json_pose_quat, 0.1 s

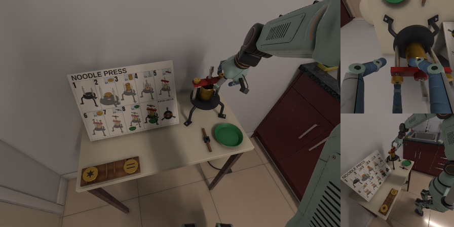R 575 -10 211, 42 10 -90, 23 95 22, 57, tips 0 -36 147, 31 18 147, -33 20 147. Base. Camera 49 210 653, 62 0 -78, 0 -100 0
{"arm": {"position": [0.575, -0.010, 0.211], "rotation": [0.206, 0.135, 0.966, 0.083], "gripper": 0.057, "thumb": [0.000, -0.036, 0.147], "index": [0.031, 0.018, 0.147], "middle": [-0.033, 0.020, 0.147]}, "base": [0.000, 0.000, 0.000]}

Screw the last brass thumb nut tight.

{"arm": {"position": [0.572, -0.018, 0.212], "gripper": 0.055, "middle": [-0.030, 0.017, 0.146]}}
